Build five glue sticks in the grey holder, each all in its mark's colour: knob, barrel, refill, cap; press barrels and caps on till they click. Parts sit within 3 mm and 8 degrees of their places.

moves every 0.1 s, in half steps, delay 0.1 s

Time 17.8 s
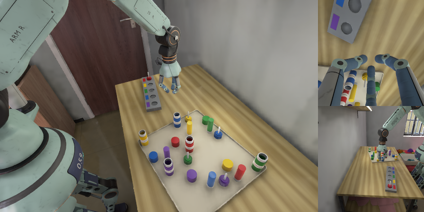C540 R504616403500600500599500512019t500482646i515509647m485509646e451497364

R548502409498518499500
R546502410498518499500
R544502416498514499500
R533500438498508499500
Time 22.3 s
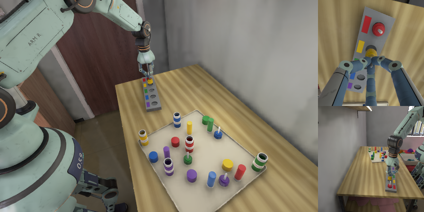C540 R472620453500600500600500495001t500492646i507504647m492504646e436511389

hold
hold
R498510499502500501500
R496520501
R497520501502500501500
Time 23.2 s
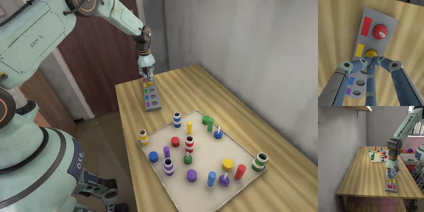C540 R472626453499600501600501496001t500492646i508505647m492505646e437513390

Rt500499500i501500500m499501500
Rt500497500i503502500m497502500
Rt500495500i504502500m496502500
Rt500491500i507504500m493504500
Rt500493500m495503500
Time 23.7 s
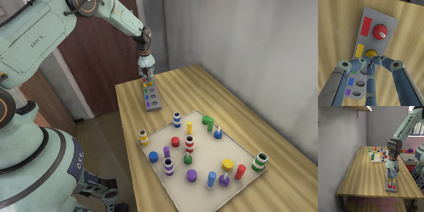C540 R472626453499600502600501495008t500489647i510506647m489506646e437514390

Ri503502500
Rt500499500
hold
hold
R501480496
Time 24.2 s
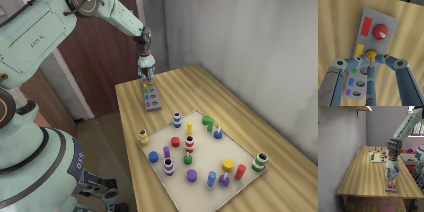C540 R472626453499600502600501495020t500482647i515509647m484509646e437514390

R506462485
R515458454
R522466423499504502500
R529478404499506502500
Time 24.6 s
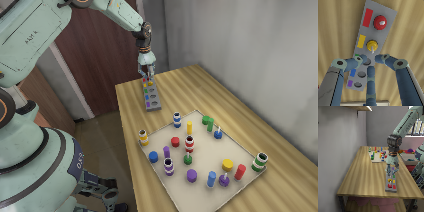C540 R474619446499600502600501495020t500482647i515509647m484509646e437507386

R531492398498508499500
R532498397498508499500
R531498398498508499500
R531500398498510499500
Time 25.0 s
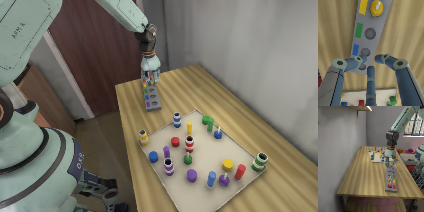C540 R480617424499600502599501489020t500482647i515509647m484509646e441496375

R532500397497510501500
R531500398497508501500
R533498397498508499500
R532500397498510499500
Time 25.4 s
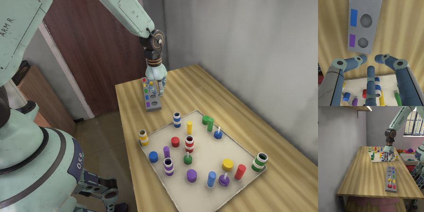C540 R487617401499600501598501482020t500482647i515509647m484509646e445490364

R532500397498510499500
R531500398498508499500
R532498397500508500500
R532498397500510500500
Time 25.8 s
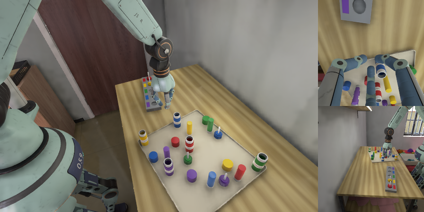C540 R494617379500600501597501476020t500482647i515509647m484509646e449486352

R531498398498510499500
R531500398497508501500
R531500398498508499500
R532500397498510499500
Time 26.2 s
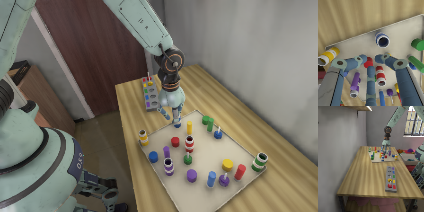C540 R501616356499600501595501469020t500482647i515509647m484509646e452484340

R532500397498510499500
R530500400498508499500
R527500408498506499500
R522500429
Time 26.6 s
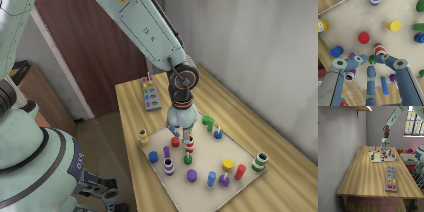C540 R508616334500600501593501463020t500482647i515509647m484509646e456485329

R515500452
R506500477
hold
R500500500
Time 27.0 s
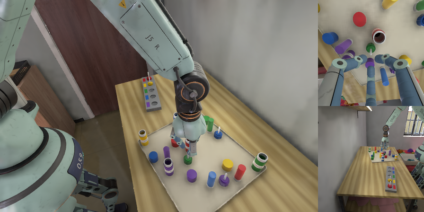C540 R511616325500600500592500462020t500482647i515509647m484509646e457486323

hold
hold
R499512502
R499526504
R499536504
